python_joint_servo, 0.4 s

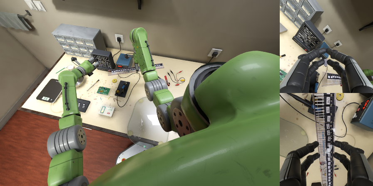R joints 14 20 35 61 114 154 122, 574 -325 220, 0 0 -100, 93 -37 0, 37, tips 19 -27 146, 18 26 146, -18 27 146, -18 -27 146. L joints -12 6 63 25 64 -53 98, 718 -78 287, 60 -68 -41, -26 -66 71, 0, tips 18 5 146, 18 -8 146, -18 -12 147, -18 9 147. Torso joints 775. Head -32 60. Camera 91 -36 845, 42 -26 -87, -52 -85 0
right.servo_j([0.251, 0.351, 0.603, 1.058, 1.996, 2.691, 2.127])
right.gripper.move(0.037)
right.move_thumb(0.019, -0.027, 0.146)
right.move_index(0.018, 0.026, 0.146)
right.move_middle(-0.018, 0.027, 0.146)
right.move_ring(-0.018, -0.027, 0.146)
left.servo_j([-0.210, 0.104, 1.098, 0.437, 1.113, -0.919, 1.709])
left.gripper.move(0.000)
left.move_thumb(0.018, 0.005, 0.146)
left.move_index(0.018, -0.008, 0.146)
left.move_middle(-0.018, -0.012, 0.147)
left.move_ring(-0.018, 0.009, 0.147)
torso.move(0.775)
head.move(-0.552, 1.052)

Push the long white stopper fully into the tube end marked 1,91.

right.servo_j([0.251, 0.351, 0.604, 1.057, 1.995, 2.693, 2.126])
right.gripper.move(0.022)
right.move_thumb(0.018, 0.010, 0.127)
right.move_index(0.018, -0.023, 0.115)
right.move_middle(-0.018, -0.023, 0.114)
right.move_ring(-0.018, 0.023, 0.117)
left.servo_j([-0.189, 0.134, 1.020, 0.438, 1.250, -0.910, 1.655])
left.move_thumb(0.018, 0.003, 0.145)
left.move_index(0.018, -0.004, 0.145)
left.move_middle(-0.018, -0.006, 0.144)
left.move_ring(-0.018, 0.004, 0.145)
